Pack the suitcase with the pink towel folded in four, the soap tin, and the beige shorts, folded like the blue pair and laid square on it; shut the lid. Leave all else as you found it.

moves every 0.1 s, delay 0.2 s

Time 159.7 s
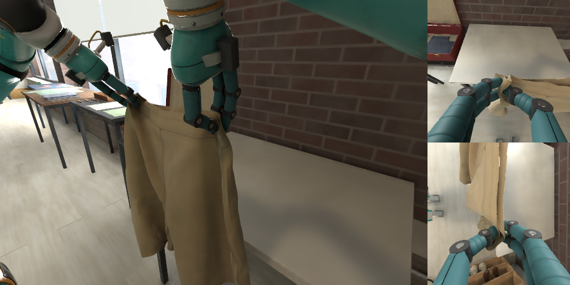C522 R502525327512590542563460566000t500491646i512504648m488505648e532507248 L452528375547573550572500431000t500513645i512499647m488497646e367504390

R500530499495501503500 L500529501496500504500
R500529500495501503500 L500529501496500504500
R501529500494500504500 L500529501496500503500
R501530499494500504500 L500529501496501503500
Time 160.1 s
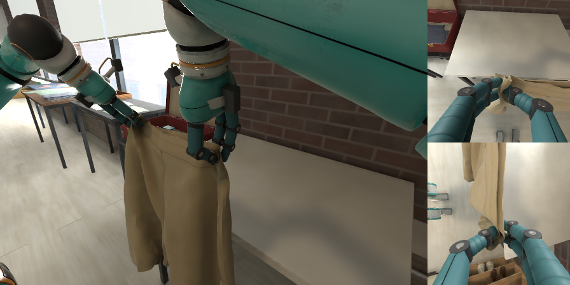C522 R502539327508594534566469569000t500491646i512504647m488505648e534512249 L451541375543578545572500431000t500513645i512499647m488497646e367508392

R500530499494501504500 L499530501496500504500
R500529499495501504500 L500530501496500504500
R501529500495501503500 L500529500496500504500e500508504
R501528499495501503500 L500527500497500503500e502506502
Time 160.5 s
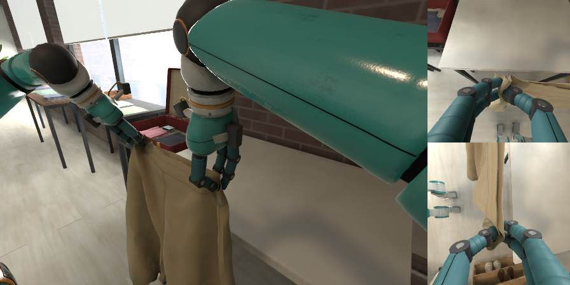C522 R502552326502597526568479570000t500491646i512504647m488505648e536518250 L451554375539583540572500431000t500513645i512499647m488497646e368513394

R500517499497500502500 L499516501498500502500
L499505500
L499500500500500500500
hold
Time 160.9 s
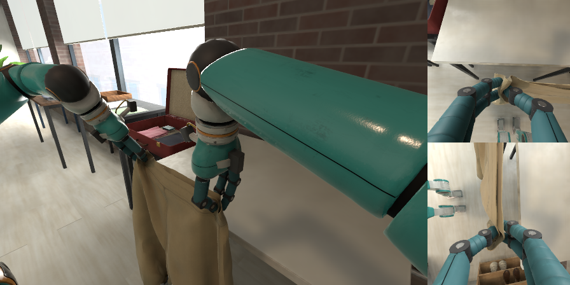C522 R502560326500598521569485571000t500491646i512504647m488505648e537521251 L451562375536585537572500431000t500513645i512499647m488497646e368515395

R500500500
hold
hold
L500499500
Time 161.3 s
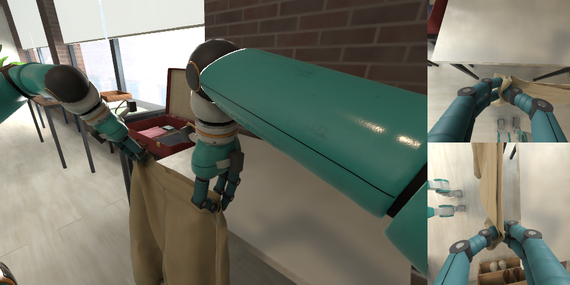C522 R502560326500598521569485571000t500491646i512504647m488505648e537521251 L451562375536585537572500431000t500513645i512499647m488497646e368515395

hold
hold
hold
hold
